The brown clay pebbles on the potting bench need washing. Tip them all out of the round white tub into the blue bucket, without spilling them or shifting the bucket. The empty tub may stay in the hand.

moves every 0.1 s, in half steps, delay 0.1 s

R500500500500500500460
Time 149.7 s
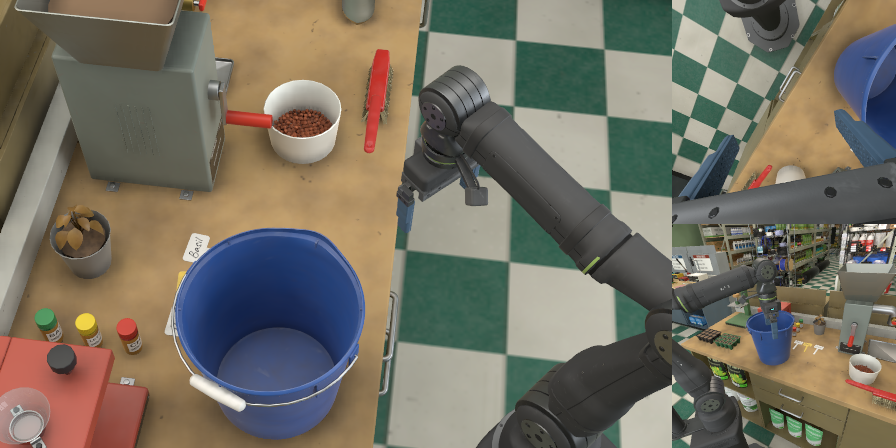C556 R536789455500600500421500438110

R491504513500494500460
R478508534502486500460
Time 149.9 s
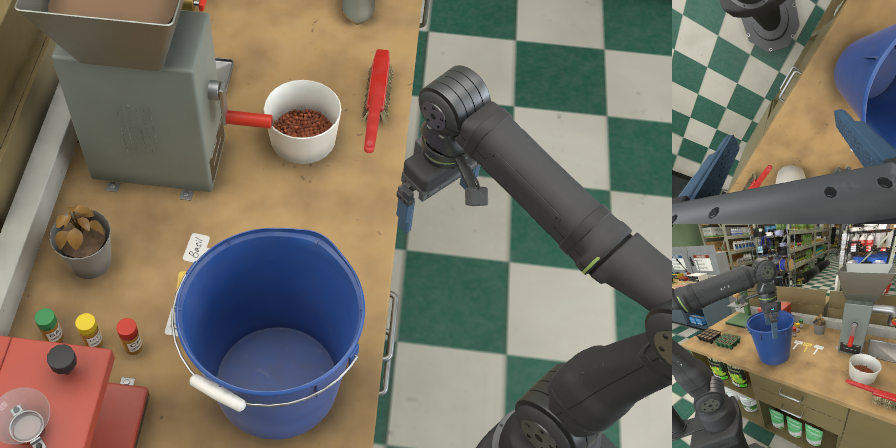C556 R536789455500600500421500438110

R460516561502476500500
R450522580502466500460
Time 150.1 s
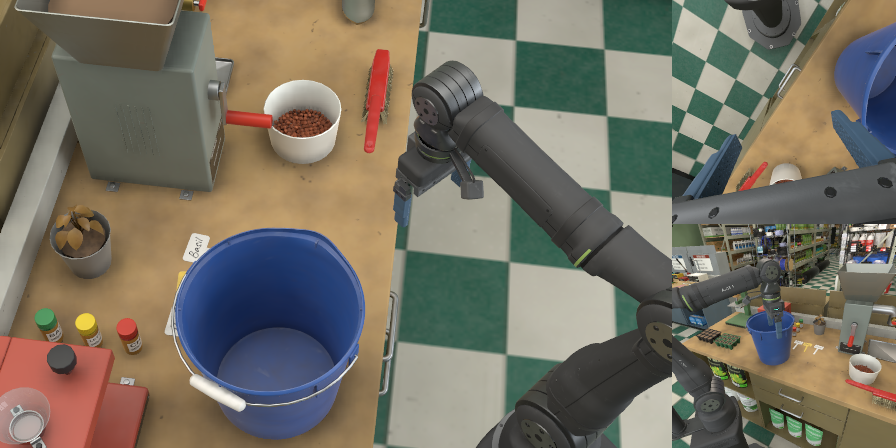C556 R532790462500600501427501431082

R443530593502460500473
R443536596504460500500
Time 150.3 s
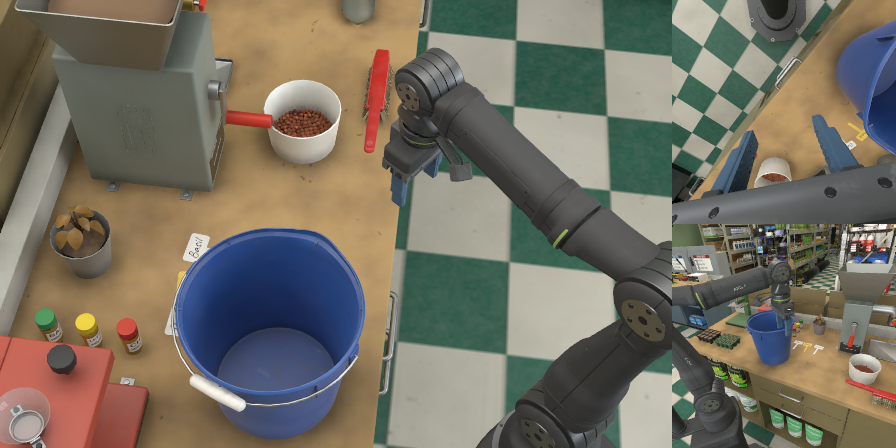C556 R528792469500600501435501424056

R445540596504460500500
R447544596506458500500
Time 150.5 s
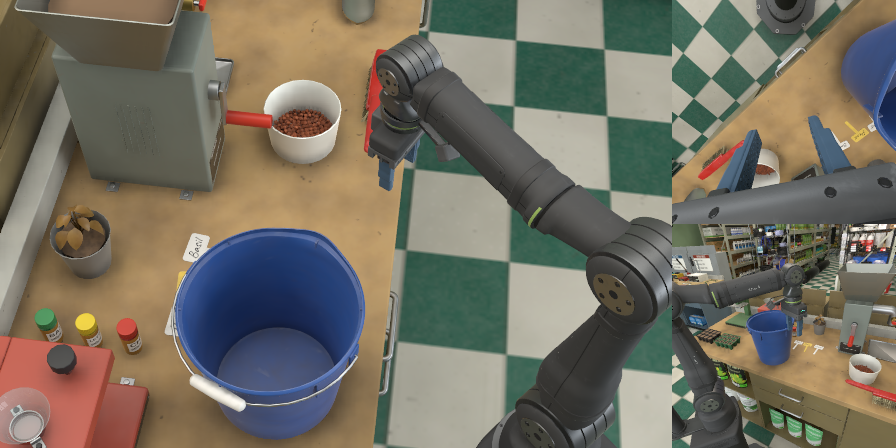C556 R522796478500600502446502416055

R449548596506458500500
R453552594504460500500
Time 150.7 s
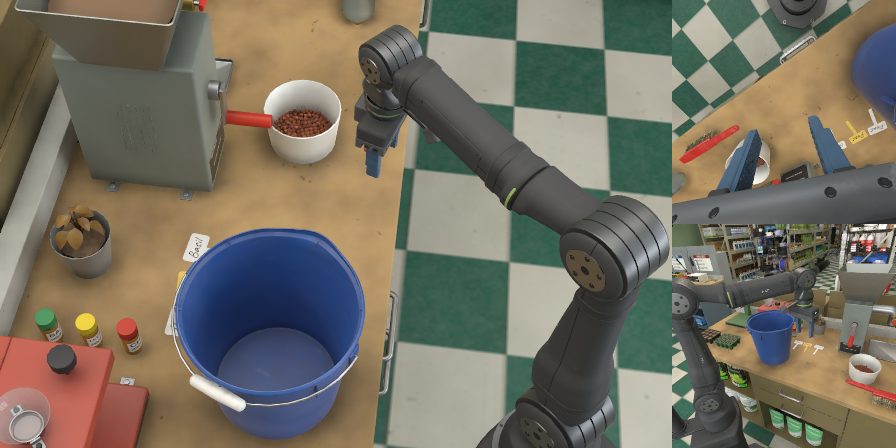C556 R515802491500600504463504407055

R455556592504460500500
R457560589504460502500
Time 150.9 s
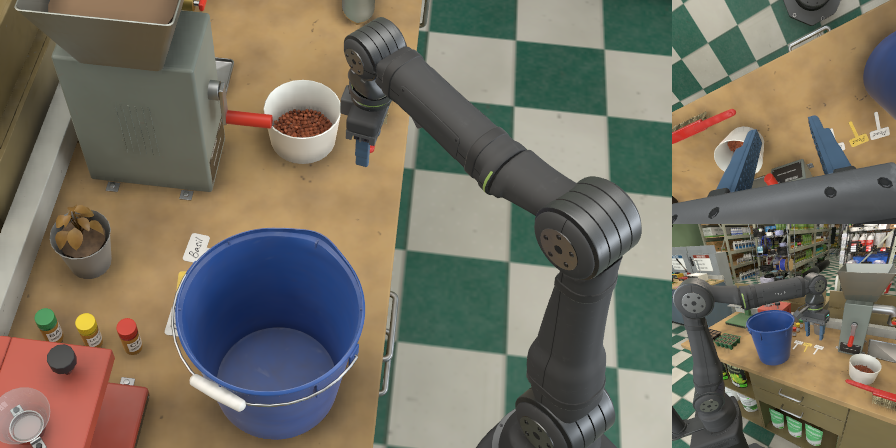C556 R512806498500600504473504404055

R459564589504460500500
R460566587504460500500
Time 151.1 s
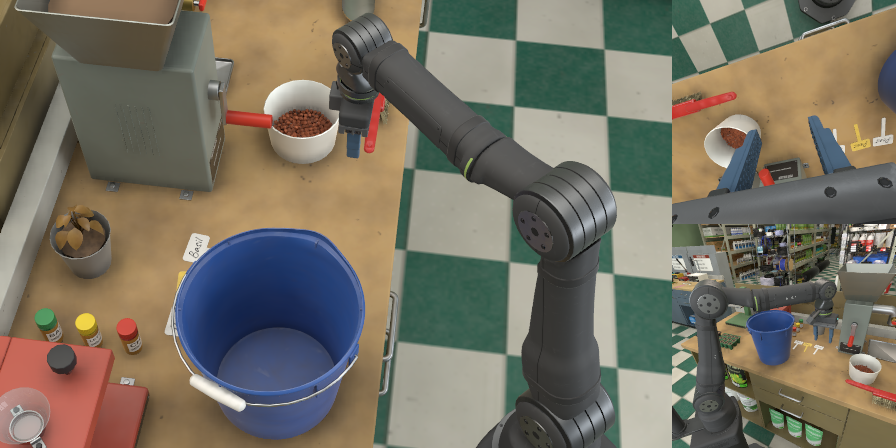C556 R507813507499600505487505401055

R462570583504460500500
R464576585504458502500
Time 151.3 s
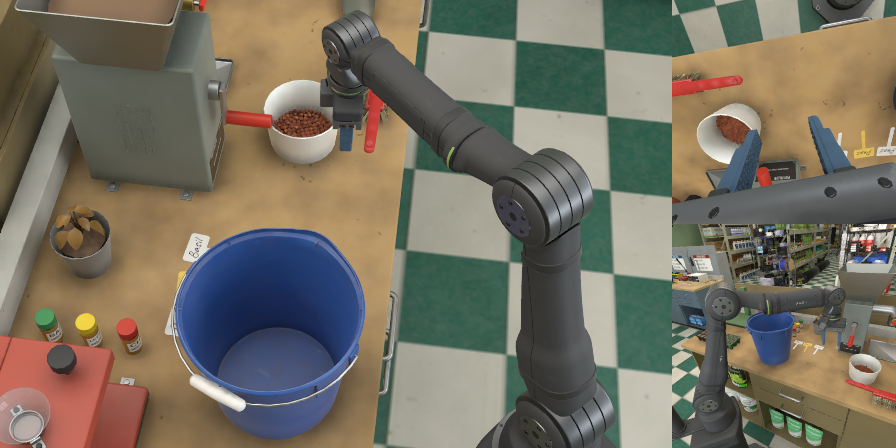C556 R502822518499600506506506400055

R468578579506458502500
R470582578506458500500
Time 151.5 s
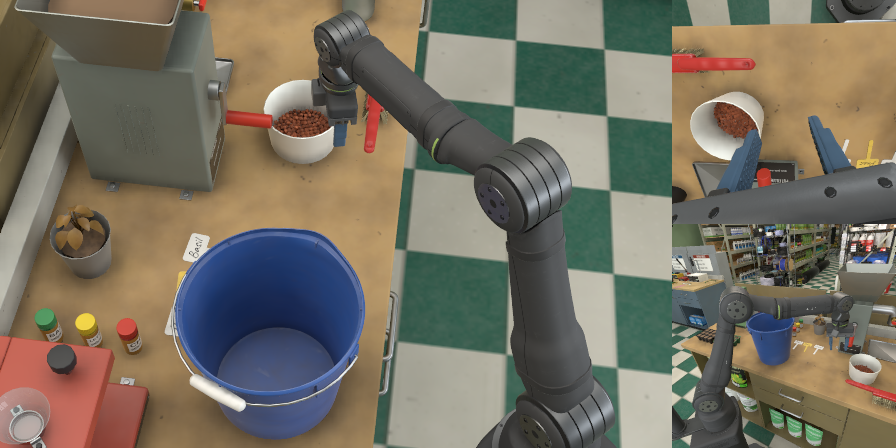C556 R499830527497600507520507402055

R473576568504464500500
R476570560504468500500
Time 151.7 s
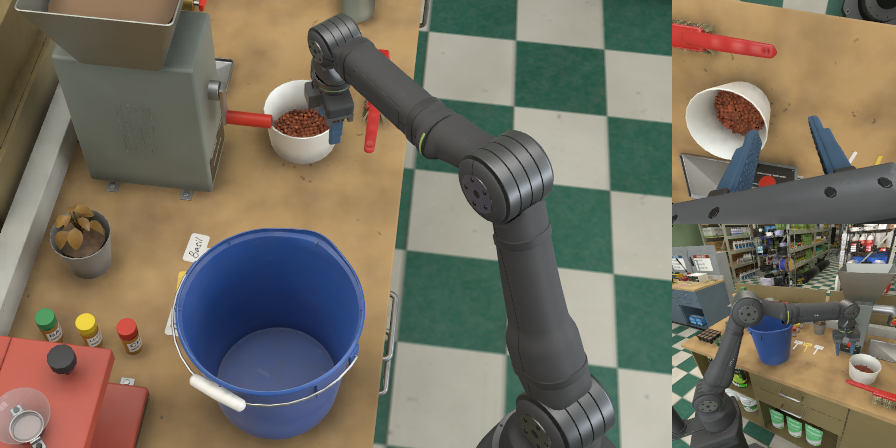C556 R496838534497600508533508406055

R483554543504474500500
R490540531502482500500
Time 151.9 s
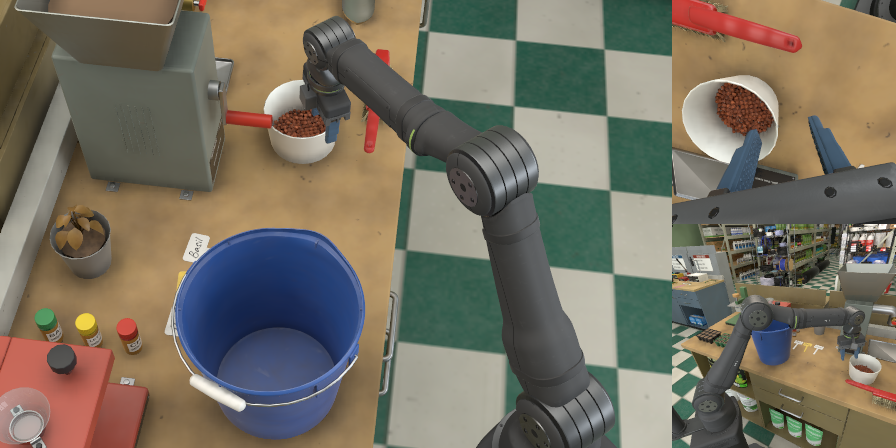C556 R494843538496600508541509409055

R495524516502490502500
hold
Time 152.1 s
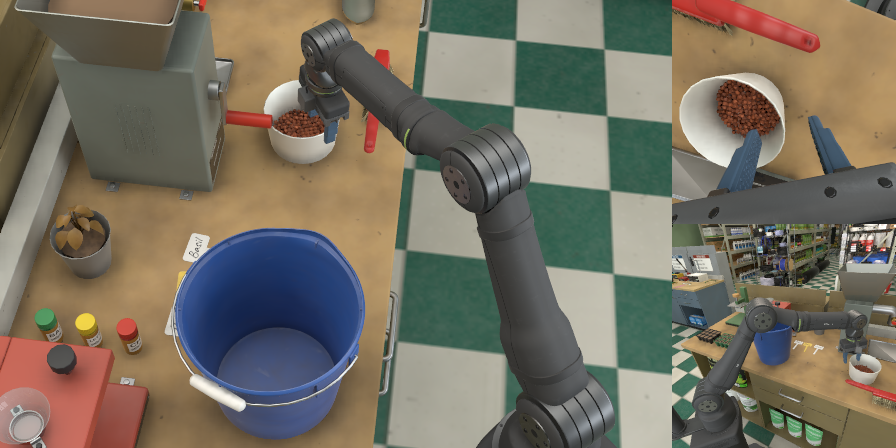C556 R493847541496600509546510412055

R498500500
R498500500500500500500
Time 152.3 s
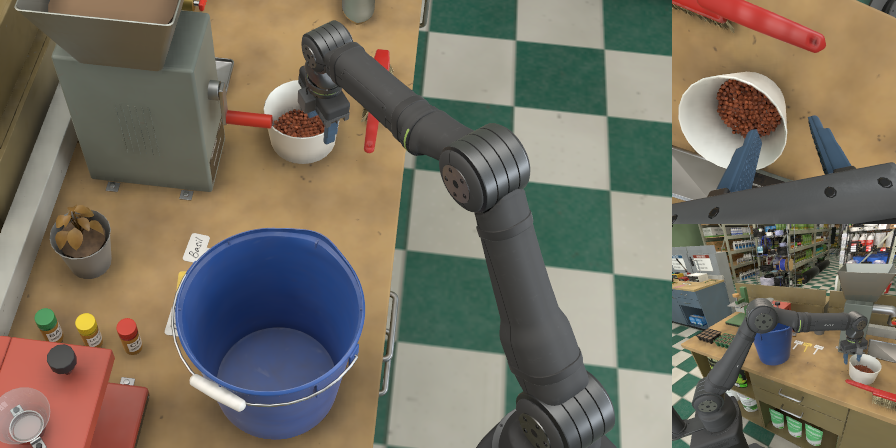C556 R493847541495599509547510412055

R500500500
R500510502
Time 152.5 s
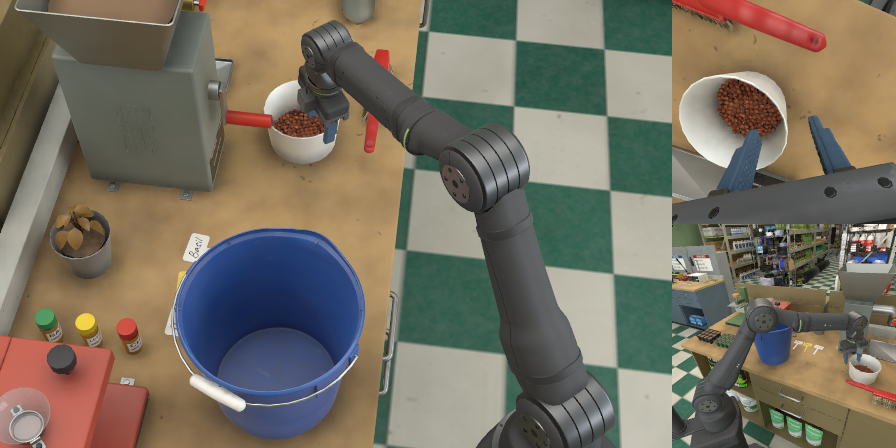C556 R493847541495599509547510412055

R499526508
R495548510
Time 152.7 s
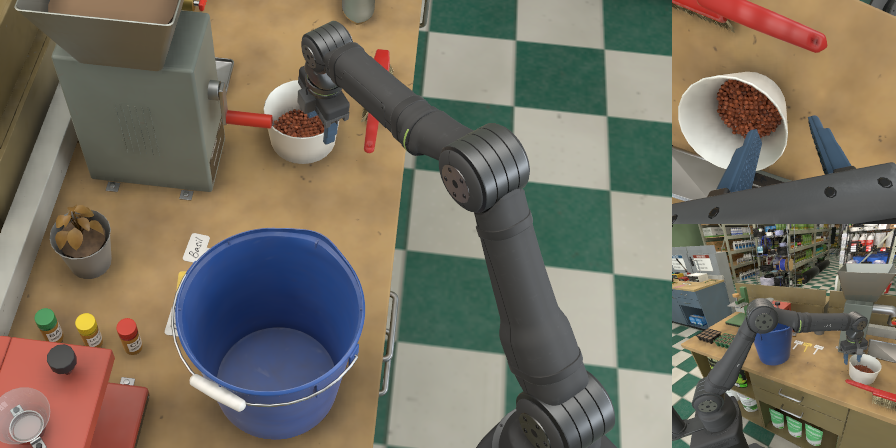C556 R493849541495599509547510412055

R495562510500500500478
R496564506
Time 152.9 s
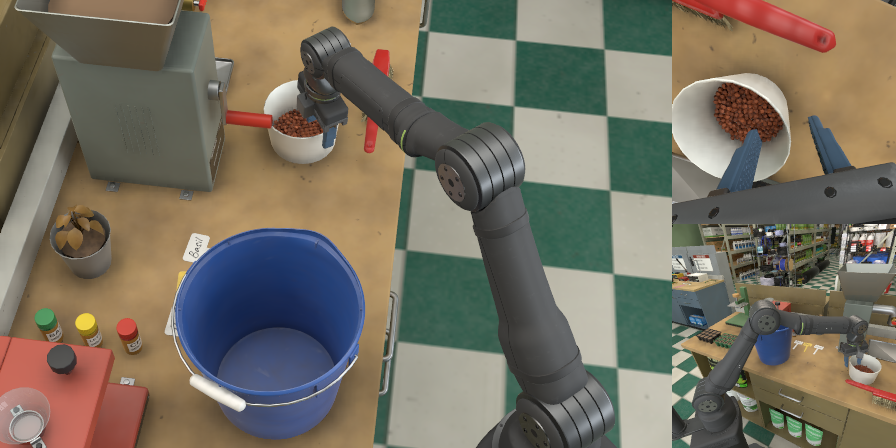C556 R493854542495600509547510412055

R498556504500500500460
R498540504500500500460
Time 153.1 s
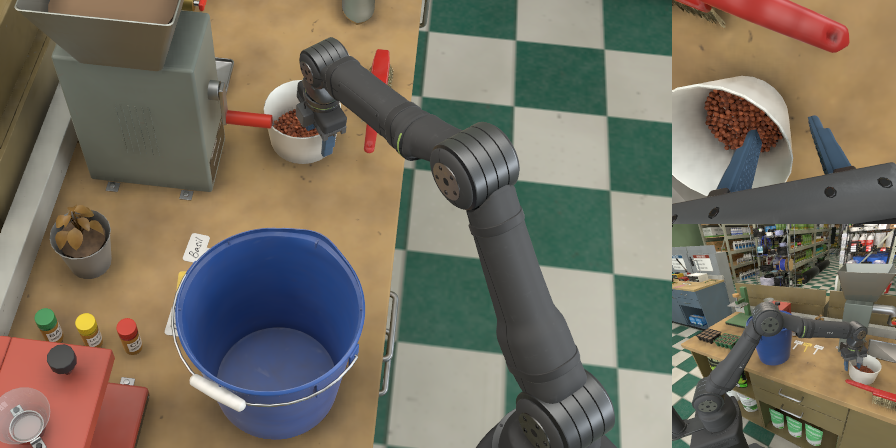C556 R492861543495600509547510412051

R498530504500500500460
R498518502
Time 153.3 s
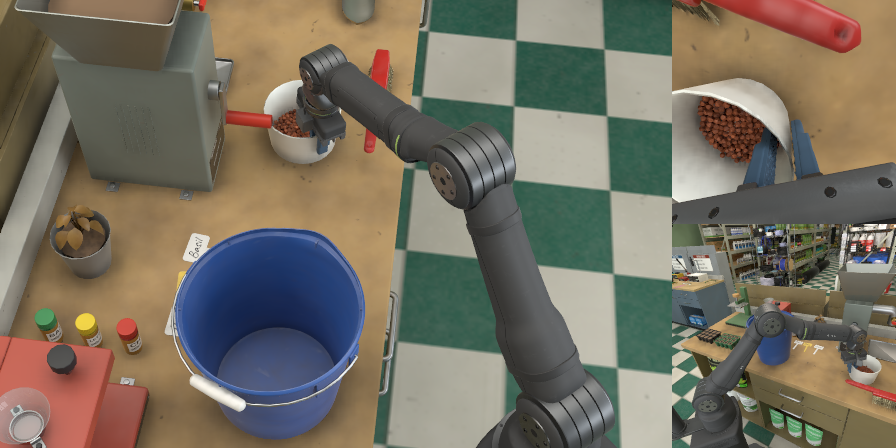C556 R492865543495600509547510412015

hold
hold
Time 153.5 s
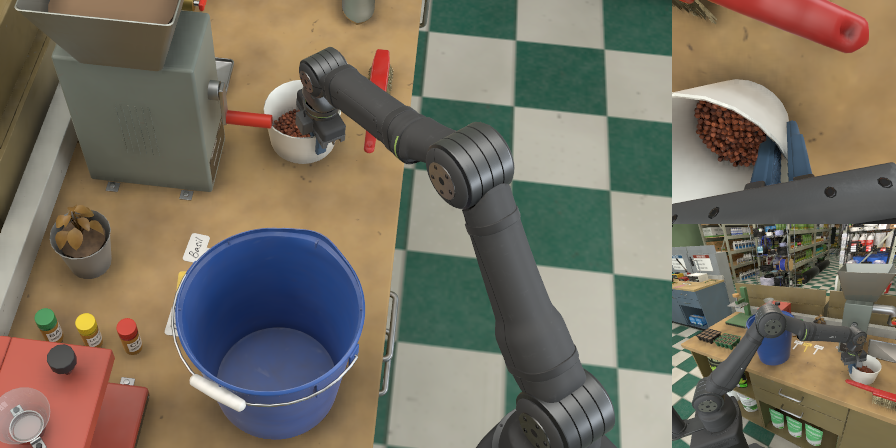C556 R492866544495599509547510412003

hold
hold
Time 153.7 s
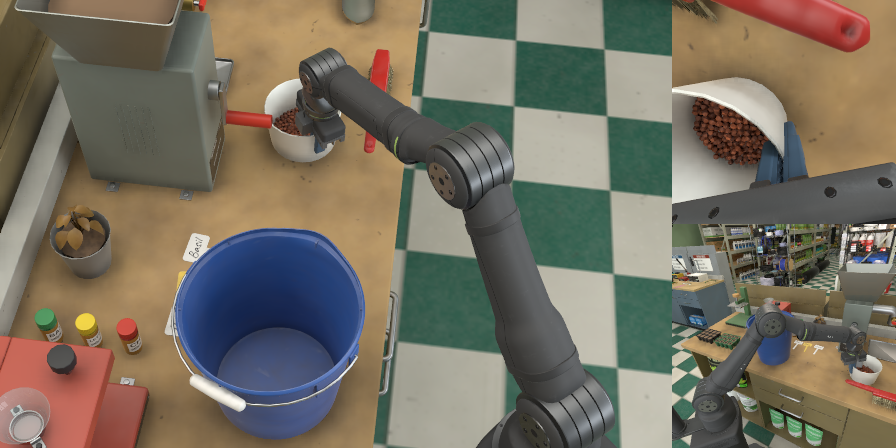C556 R492866544495599509547511412003

hold
hold
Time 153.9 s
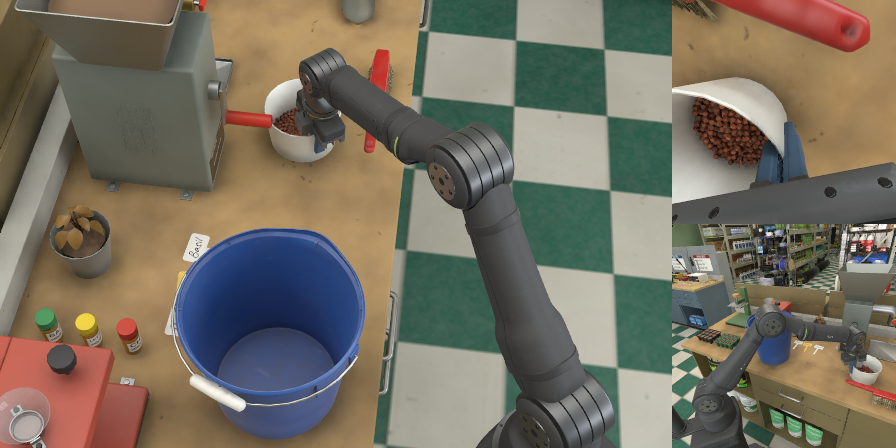C556 R492866544495599509547511412003

R500488504
R501472508
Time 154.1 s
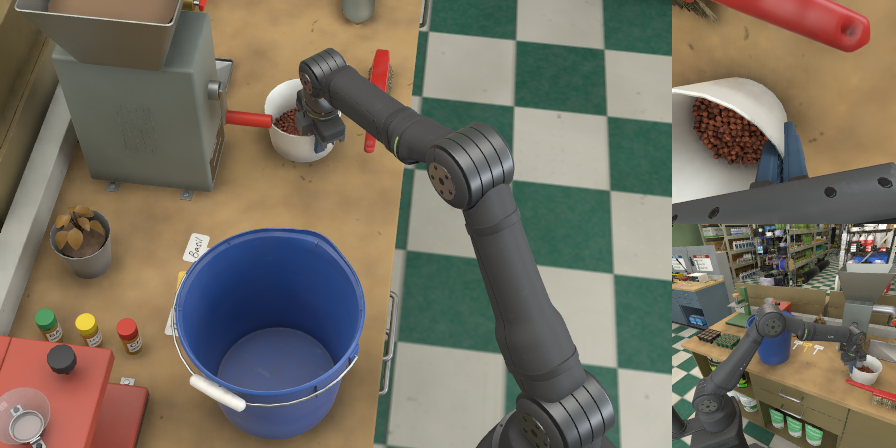C556 R492865544496600509547510412003

R499454518
R498440526
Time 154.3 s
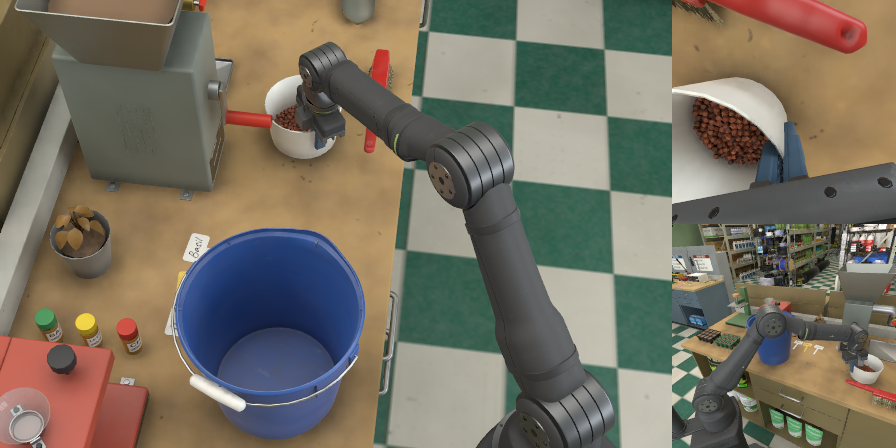C556 R492862545496600508547509412003

R496426532
R497414534
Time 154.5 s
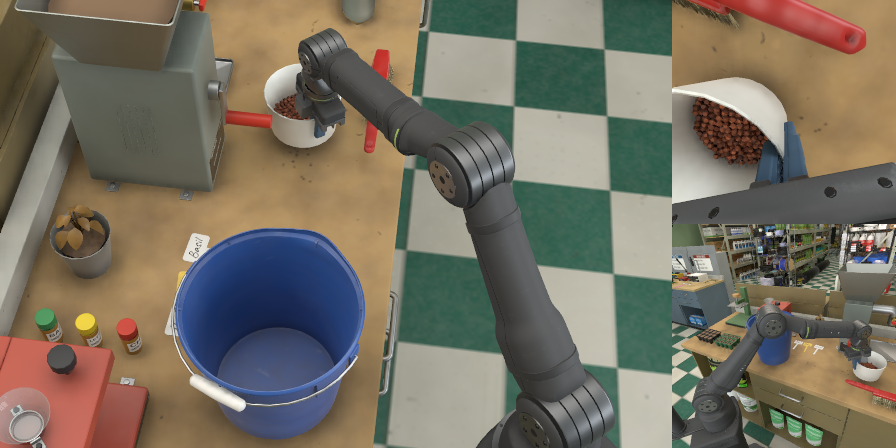C556 R492856548496600508547509412003

R494400527502506500500
R491388515502510502500
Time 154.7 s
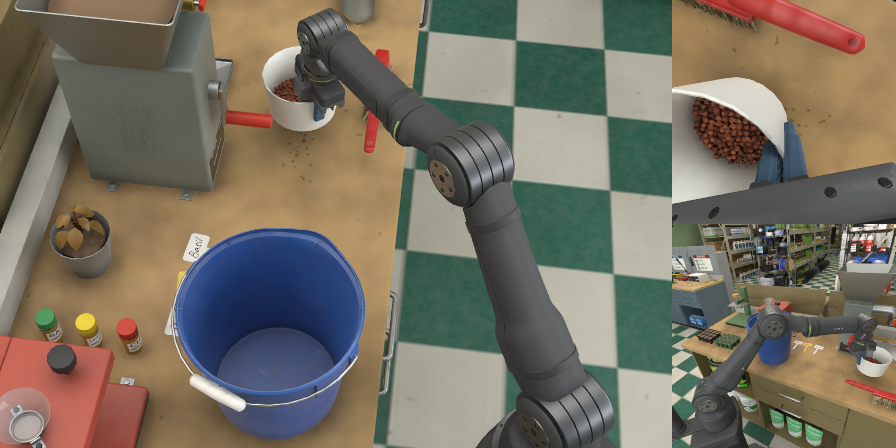C556 R491847551496600508547509412003

R489382493502514502500
R490388473502516500500
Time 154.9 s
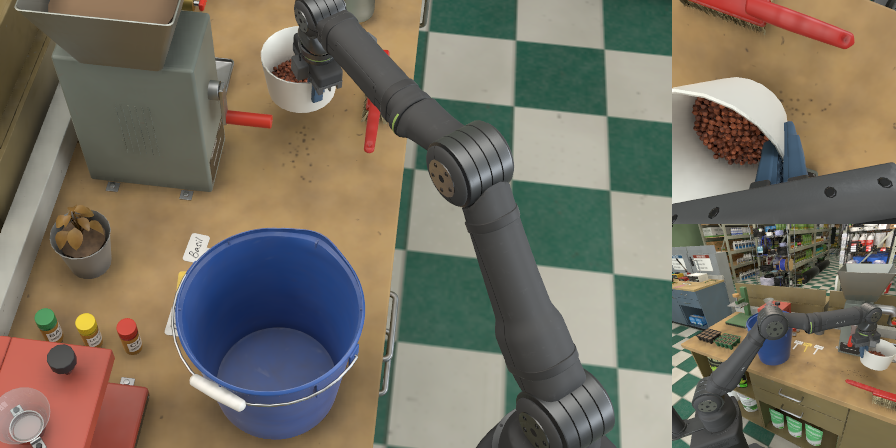C556 R490835552496600509542510410003

R486400447502518500500
R485408429500520500500
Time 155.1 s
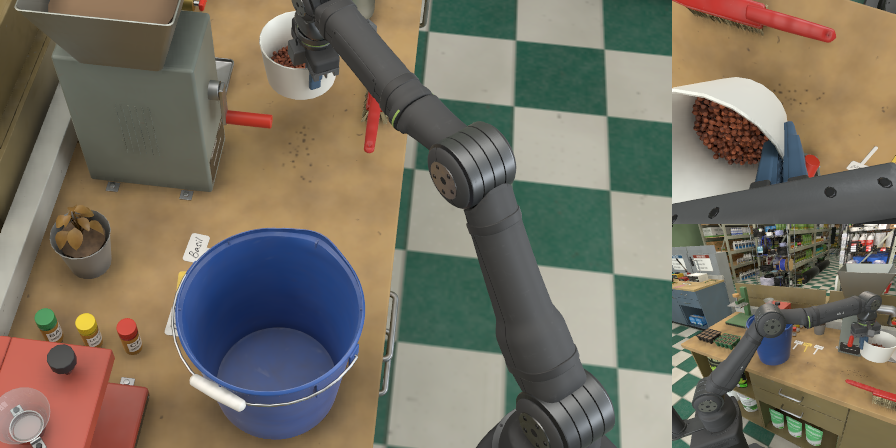C556 R489824548497600509537510408003

R484420413500520500500
R483434407500520500500
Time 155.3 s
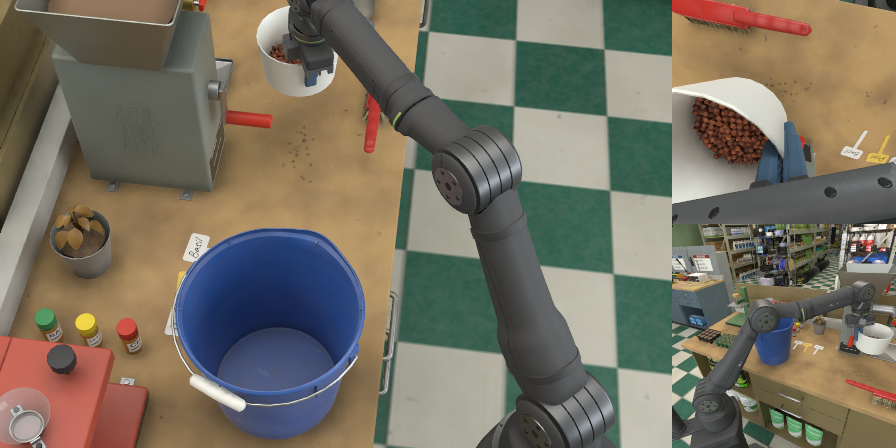C556 R488815540497600509530510405003

R480442399500522502500
R480446393500524500500
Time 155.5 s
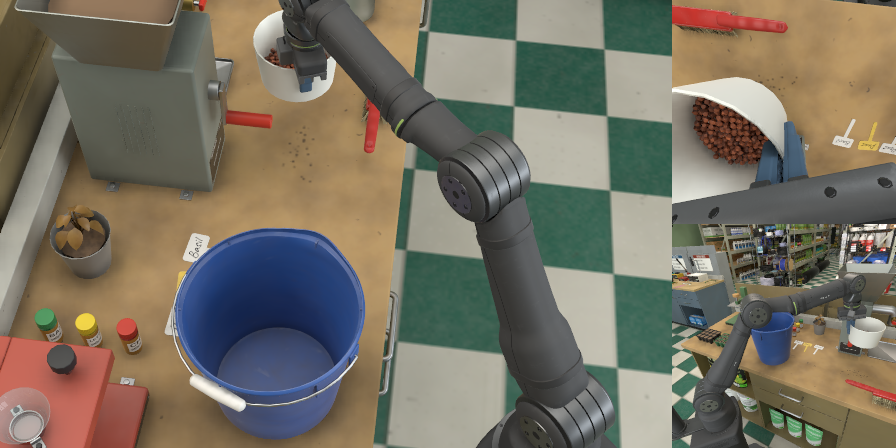C556 R486809530498600510523510403003

R478454393500524500500
R476460391500524500500
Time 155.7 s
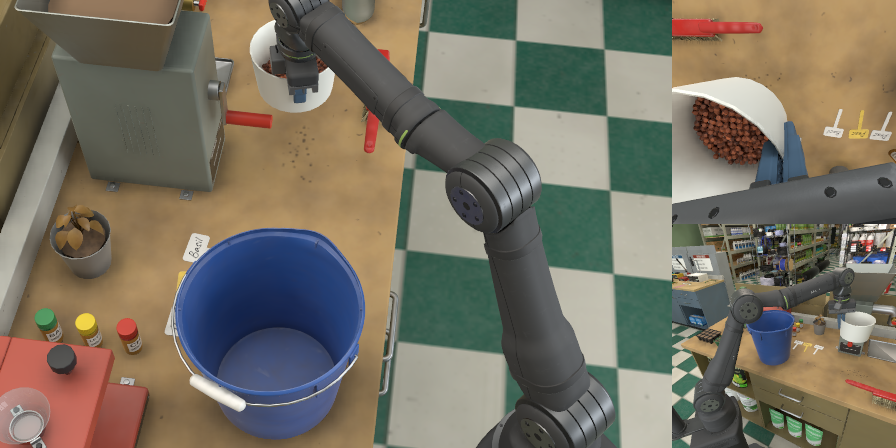C556 R483802516499600510512510401003

R474466392500524500500
R472468388502524500500
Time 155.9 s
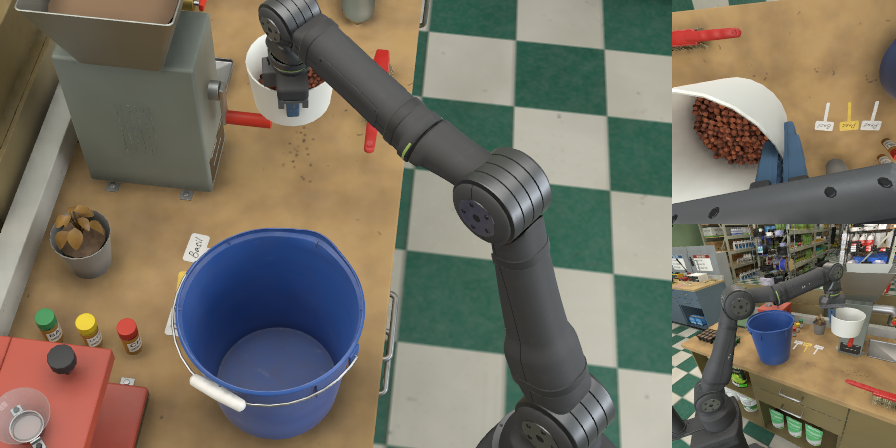C556 R481800508500600510505510401003

R472472388502526500500
R471474386500526500500
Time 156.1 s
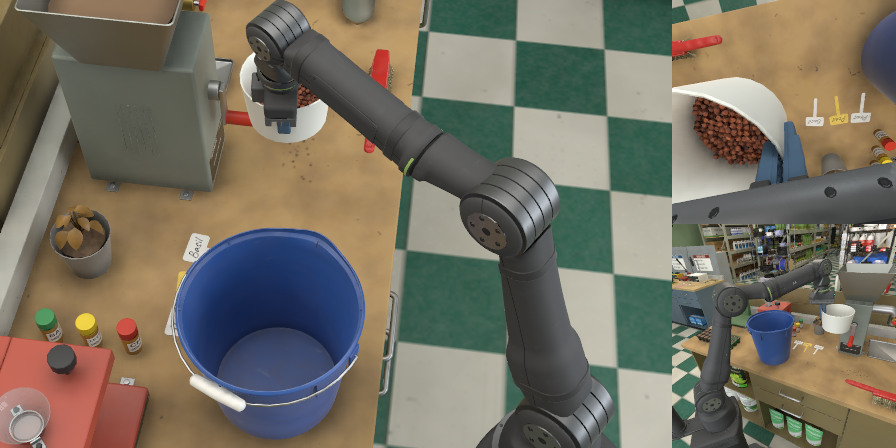C556 R478797496501599510496510401003

R469478386500526500500
R470480390500526500500
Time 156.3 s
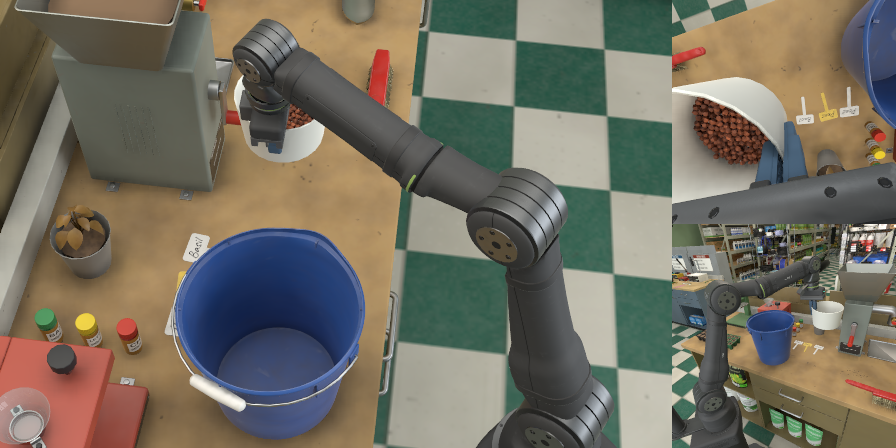C556 R475794481502599510484510402003

R468480388496526502500
R465478384492526503500
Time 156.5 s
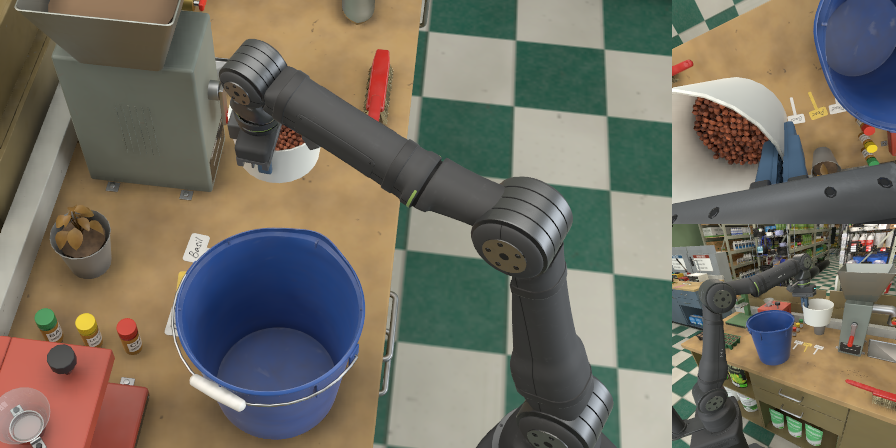C556 R472793473503599510477510403003

R465478384486524505500
R463476384482524507500
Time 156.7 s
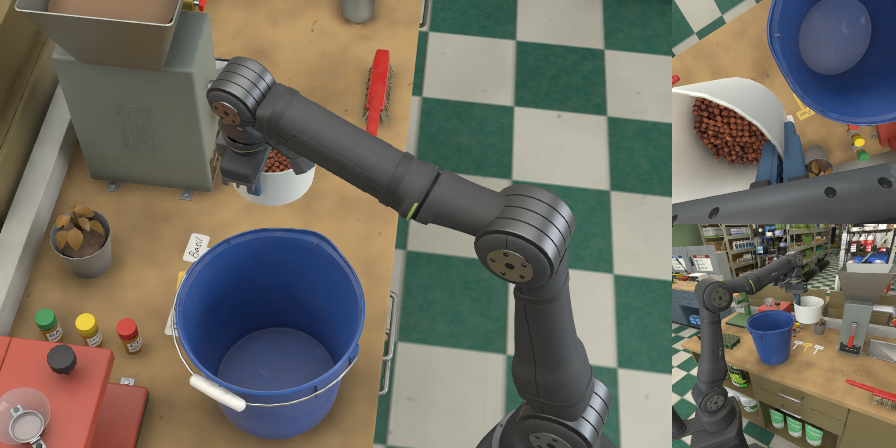C556 R468790458502600505466505406003

R463474386479524510500
R459474385479524510500
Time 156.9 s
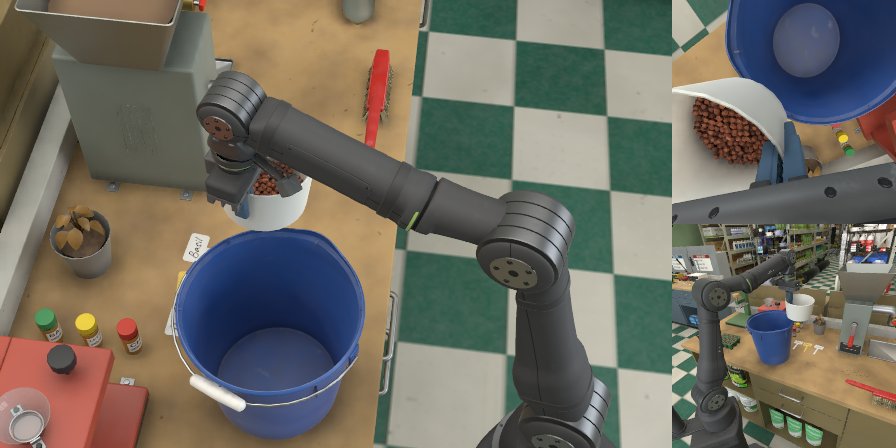C556 R465788449499600499460499409003

R459474387477522512500
R457474385477520514500
